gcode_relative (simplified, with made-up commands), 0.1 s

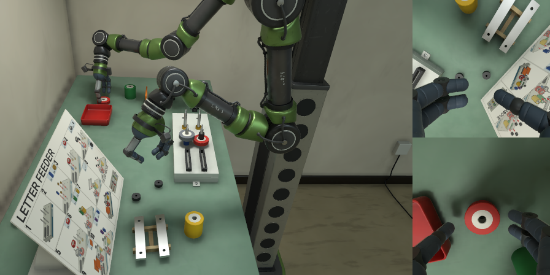R 595 -391 40, -1 0 -100, -17 -99 0, 76, tips 0 -47 145, 12 46 147, -12 46 146. L 361 258 177, 0 0 -100, 84 54 0, 32, tips 0 25 130, 12 -24 131, -12 -24 131. Base. Camera 324 1027 773, -13 -82 -55, -99 9 9

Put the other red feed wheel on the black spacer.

T1 G91 G1 X-0.2 Y-0.3 Z-5.2 A0.0 B-0.3 C0.0 S66.8
T2 G91 G1 X0.0 Y0.0 Z0.0 A0.0 B0.0 C0.0 S32.0
